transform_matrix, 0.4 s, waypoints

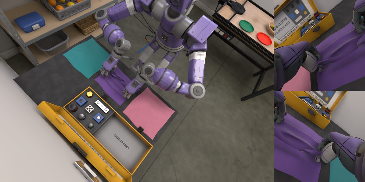R 493 -92 814, 2 0 -100, 100 -5 2, 25, tips 16 32 123, 21 69 124, 4 75 125, -13 69 122. L 501 92 815, 0 -1 -100, -100 5 0, 26, tips 16 -31 123, 21 -70 125, 4 -73 125, -12 -68 122. Base. Camera 871 248 1663, -44 -13 -89, -65 73 21
right matrix: 0.046 0.999 0.015 0.493 0.999 -0.046 -0.003 -0.092 -0.002 0.016 -1.000 0.814; gripper: 0.025; thumb: 0.016 0.032 0.123; index: 0.021 0.069 0.124; middle: 0.004 0.075 0.125; ring: -0.013 0.069 0.122
left matrix: -0.051 -0.999 0.003 0.501 -0.999 0.051 -0.006 0.092 0.006 -0.003 -1.000 0.815; gripper: 0.026; thumb: 0.016 -0.031 0.123; index: 0.021 -0.070 0.125; middle: 0.004 -0.073 0.125; ring: -0.012 -0.068 0.122
base: 0.000 0.000 0.000

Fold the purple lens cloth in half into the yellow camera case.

right matrix: 0.048 0.999 0.004 0.491 0.999 -0.048 -0.004 -0.093 -0.004 0.004 -1.000 0.809; gripper: 0.000; thumb: 0.018 0.057 0.113; index: 0.020 0.053 0.120; middle: 0.004 0.062 0.122; ring: -0.013 0.066 0.122
left matrix: -0.051 -0.999 -0.007 0.500 -0.999 0.051 -0.004 0.092 0.004 0.007 -1.000 0.809; gripper: 0.000; thumb: 0.018 -0.056 0.113; index: 0.020 -0.053 0.120; middle: 0.004 -0.061 0.122; ring: -0.012 -0.066 0.122
